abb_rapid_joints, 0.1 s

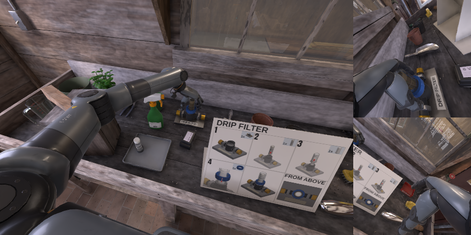R joints -26 63 62 132 85 -95 12, 362 -487 362, 0 0 -100, 100 0 0, 96, tips 17 -13 122, 29 106 123, 6 107 125, -18 107 121. L joints 64 38 -61 63 98 -55 -42, 699 104 93, 0 -1 -100, -39 92 -1, 72, tips 16 -2 124, 28 -91 125, 6 -91 125, -17 -91 121. Torso joints 734. Base. Head 16 47. Camera 127 21 629, 66 19 -73, 28 -96 0
T_ROB_R: MoveAbsJ [-26.1,62.7,62.4,131.7,84.8,-95.1,12.5], vmax, fine, tool0;
T_ROB_R: g_MoveTo 96.0;
T_ROB_R: Set_thumb [16.8,-12.6,122.0];
T_ROB_R: Set_index [29.1,106.0,123.5];
T_ROB_R: Set_middle [5.6,106.9,124.6];
T_ROB_R: Set_ring [-18.0,106.8,121.1];
T_ROB_L: MoveAbsJ [64.5,38.2,-61.1,62.5,98.5,-54.7,-41.9], vmax, fine, tool0;
T_ROB_L: g_MoveTo 72.0;
T_ROB_L: Set_thumb [16.3,-2.2,123.6];
T_ROB_L: Set_index [27.6,-90.7,124.9];
T_ROB_L: Set_middle [5.6,-90.7,124.6];
T_ROB_L: Set_ring [-16.5,-90.8,121.4];
Set_torso [734.4];
Set_base [0.0,0.0,0.0];
Set_head [16.0,47.0];

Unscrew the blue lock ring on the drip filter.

T_ROB_R: MoveAbsJ [-26.1,62.7,62.4,131.8,84.8,-95.2,12.5], vmax, fine, tool0;
T_ROB_L: MoveAbsJ [64.7,38.0,-61.0,62.0,98.6,-55.2,-42.4], vmax, fine, tool0;
T_ROB_L: g_MoveTo 72.3;
T_ROB_L: Set_thumb [16.1,-1.6,123.6];
T_ROB_L: Set_index [27.8,-90.1,124.9];
T_ROB_L: Set_middle [5.6,-90.9,124.6];
T_ROB_L: Set_ring [-16.3,-91.0,121.4];
Set_base [0.1,0.0,0.0];
